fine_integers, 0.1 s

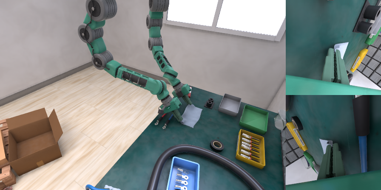R 488 -113 780, 70 12 -71, -70 -12 -71, 3. L 456 60 779, 70 12 -71, 70 13 71, 2. Base. Camera 767 -789 1439, -54 62 -57, 74 67 3
48791,-11294,77995,-18864,15823,-6578,268,45583,6035,77946,16189,19326,7961,241,0,0,0

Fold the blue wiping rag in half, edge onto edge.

48789,-11295,78001,-18861,15819,-6580,436,45654,6018,78200,16184,19319,7969,0,-9,-10,1
